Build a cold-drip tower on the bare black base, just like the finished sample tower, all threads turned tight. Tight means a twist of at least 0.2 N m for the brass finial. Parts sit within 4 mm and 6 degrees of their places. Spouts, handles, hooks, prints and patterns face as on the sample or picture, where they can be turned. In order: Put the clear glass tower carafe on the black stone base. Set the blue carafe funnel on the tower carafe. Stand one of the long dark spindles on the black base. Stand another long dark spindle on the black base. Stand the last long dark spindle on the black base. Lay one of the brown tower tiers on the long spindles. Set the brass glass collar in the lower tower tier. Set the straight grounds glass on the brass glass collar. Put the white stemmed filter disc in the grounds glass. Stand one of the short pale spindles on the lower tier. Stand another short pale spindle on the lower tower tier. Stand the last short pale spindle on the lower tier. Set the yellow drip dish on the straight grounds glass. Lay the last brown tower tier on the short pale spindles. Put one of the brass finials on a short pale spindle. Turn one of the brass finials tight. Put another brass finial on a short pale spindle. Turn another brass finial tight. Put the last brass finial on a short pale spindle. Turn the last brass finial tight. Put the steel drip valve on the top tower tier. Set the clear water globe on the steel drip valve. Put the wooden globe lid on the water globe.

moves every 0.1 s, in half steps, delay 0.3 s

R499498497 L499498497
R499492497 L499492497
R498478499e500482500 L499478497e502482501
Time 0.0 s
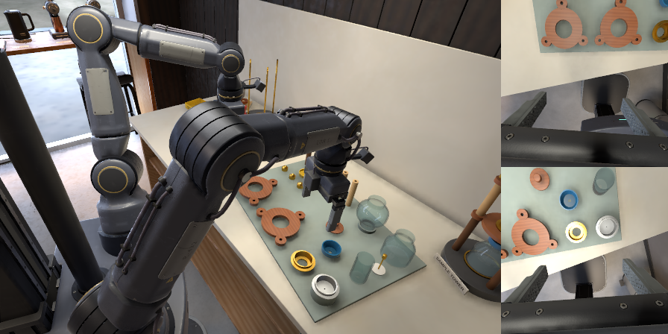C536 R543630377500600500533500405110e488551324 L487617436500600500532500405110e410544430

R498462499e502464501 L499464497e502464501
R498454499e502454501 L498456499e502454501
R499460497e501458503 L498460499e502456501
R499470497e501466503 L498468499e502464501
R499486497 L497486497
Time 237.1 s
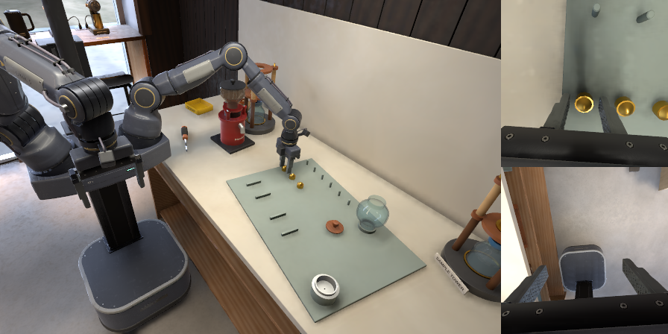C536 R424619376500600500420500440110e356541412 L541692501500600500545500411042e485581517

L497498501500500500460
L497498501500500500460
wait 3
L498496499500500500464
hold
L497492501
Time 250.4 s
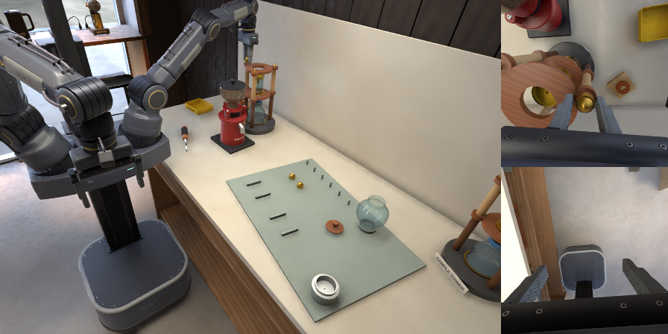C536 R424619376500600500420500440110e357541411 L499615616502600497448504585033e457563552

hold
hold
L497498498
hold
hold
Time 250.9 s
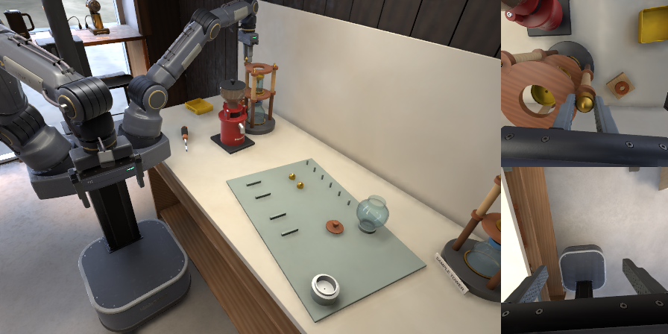C536 R423619376500600500420500440110e357541411 L499615617502600497448504585027e457563552

hold
L497498498501548498500e491500506
L497498498502594497500
L497498498500614496500
L497498498500614496500
L497498498500616496500
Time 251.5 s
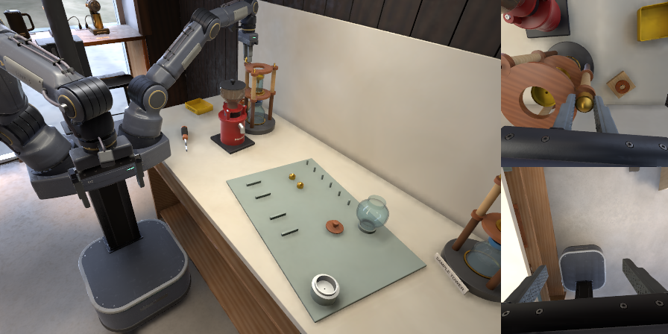C536 R423619376500600500420500440110e356541411 L499615616502600497468503595027e455562552

L497498498500616496500
L497498498502616497500
L498498499503616495500
L498498499502616494500
L498498499502616494500
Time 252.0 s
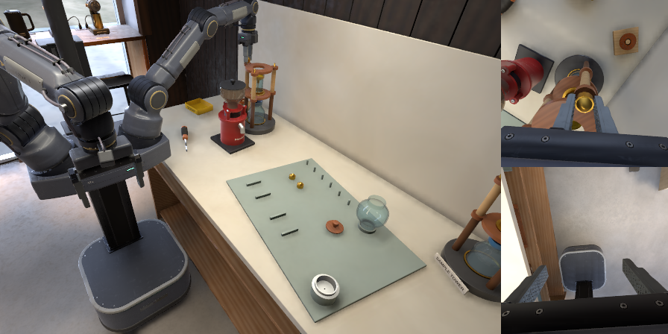C536 R423619376500600500420500440110e356541411 L499615616502600497565501576026e454562553

L498498499503616495500
L498498499503614495500
L498498499502614494500
L498498499500614496500
L498498499500614496500
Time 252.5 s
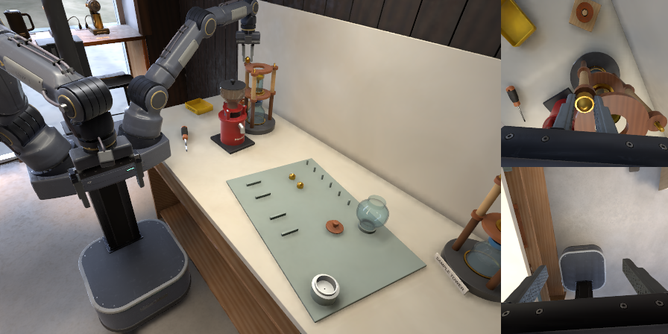C536 R423619376500600500420500440110e356541411 L498615616501600497598498481026e452561554

L498498499502614494500
L498498499500616493500
L498498499500616496500
L498498499500612496500e490502512
L499498497500614496500
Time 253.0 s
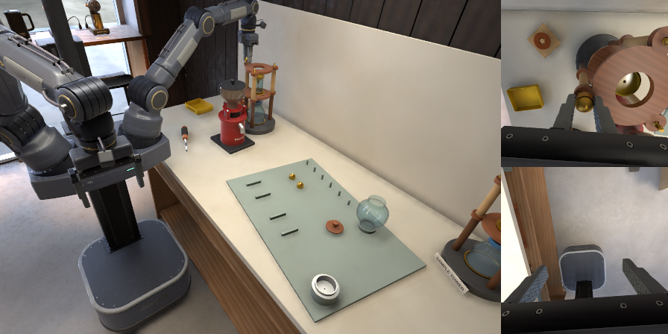C536 R423619376500600500420500440110e356541411 L498615616502600498533497405026e450561556

L499498497502616494500
L499498497502614494500
L499498497500614496500
L499498497502616497500
L499498497502614494500
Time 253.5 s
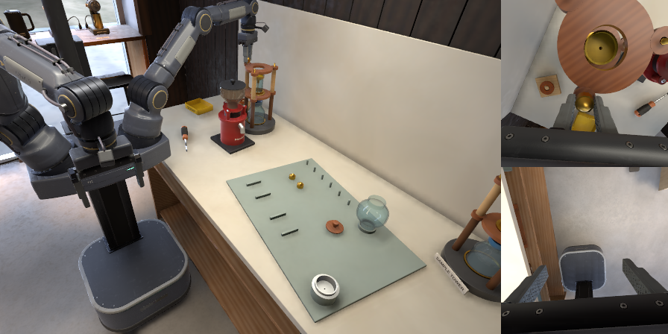C536 R423619376500600500420500440110e357541411 L498615617502600497435499424026e448561558

L499498497502606494510
L499498497500566496507
L499498497499528497500
hold
hold
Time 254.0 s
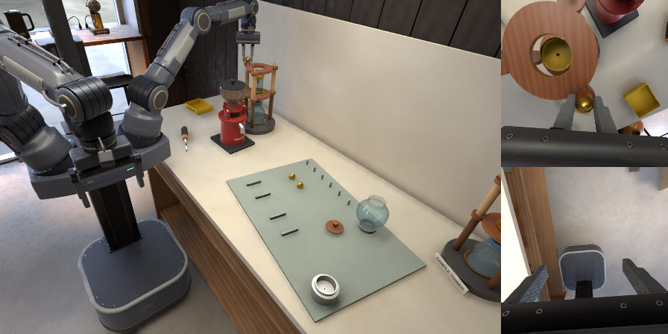C536 R423619376500600500420500440110e356541411 L498615617501600497401501512026e446561559

hold
hold
hold
hold
L496498500500456500500
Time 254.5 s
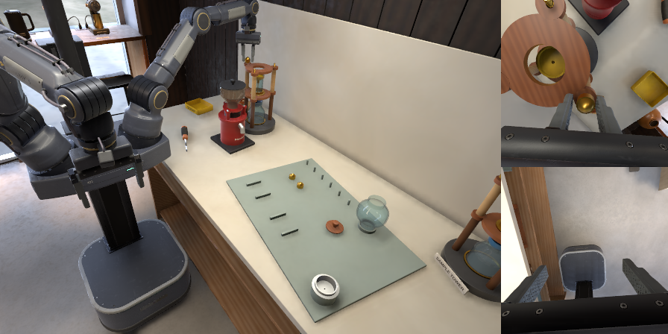C536 R423619376500600500420500440110e356541411 L499615616502600497402502518033e446561559

L496498500499412502500
L496498500498392503500
L497498501498396503500
L497498501498394503500
L497498501498392503500
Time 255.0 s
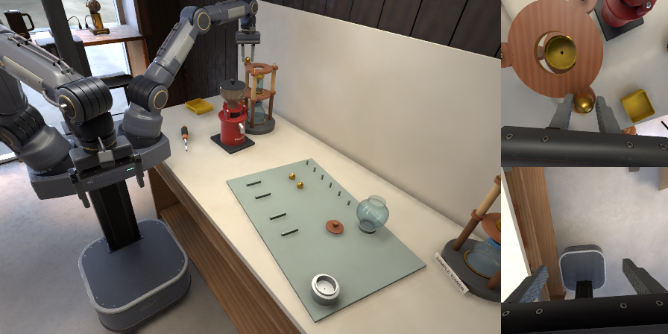C536 R423619376500600500420500440110e357541411 L499615616502600497405501468033e447561558

L498498499497394505500e503506499
L496498500497392505500
L494500501498392503500
L497498501498390503500
L498498499498392503500
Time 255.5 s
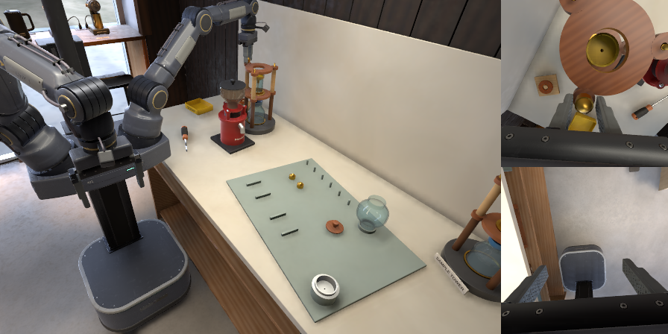C536 R423619376500600500420500440110e357541411 L499615616502600497473497404033e448561557

L498498499498392503500
L496498500498394503500
L496498500498392503500
L497498501498392503500
L497498501498392503500
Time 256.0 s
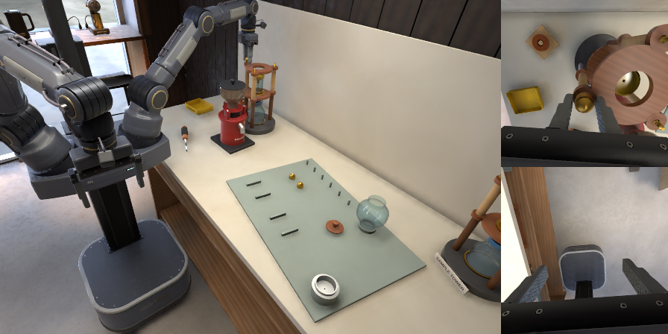C536 R423619376500600500420500440110e357541411 L499615616502600497566496425033e450561556

L498500499498394503500
L496500500498394503500
L497498501498390503500
L497498501498394503500
L497498501498392503500
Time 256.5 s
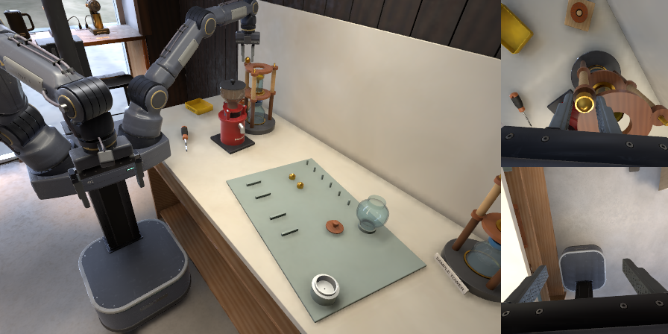C536 R423619376500600500420500440110e357541411 L498616616502600497599499513033e453561554

L496498500498392503500
L496498500498392503500
L497498501498392503500
L498498499498392503500
L498500499498392503500
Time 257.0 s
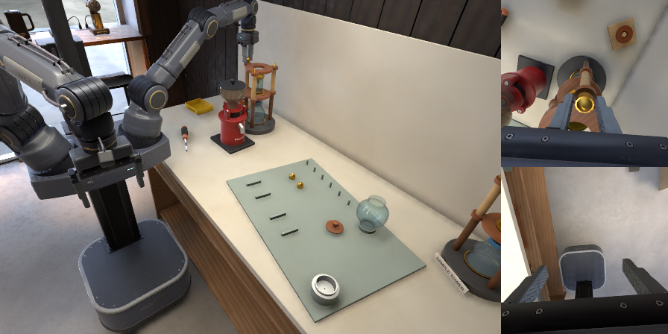C536 R423619376500600500420500440110e357541411 L498615616502600497545502589033e455562553

L496500500498392503500e501502498
L496498500498400503500
L497496501499434502500
L497498501
L497500501500496500500
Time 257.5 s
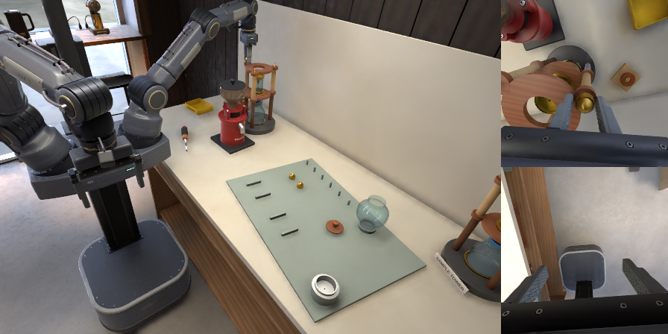C536 R423619376500600500420500440110e356541411 L498615616502600496452504588033e456562552

L497498501500500500467
hold
hold
hold
hold
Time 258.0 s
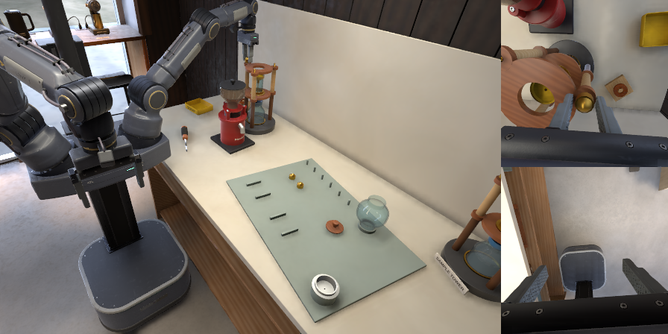C536 R423619376500600500420500440110e356541411 L498615616502600497442504582028e456563552

hold
L497500498501546498500
L497500498502594497500
L497500498502614497500
L496500500500616496500
L496500500500616496500
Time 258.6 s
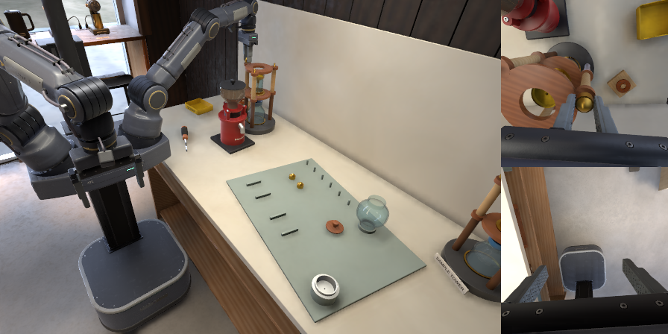C536 R423619376500600500420500440110e356541411 L498615616502600497471503596026e455562552

L496500500502616497500
L496500500502616497500
L496500500500612496500
L496498500500616496500
L496498500503614495500
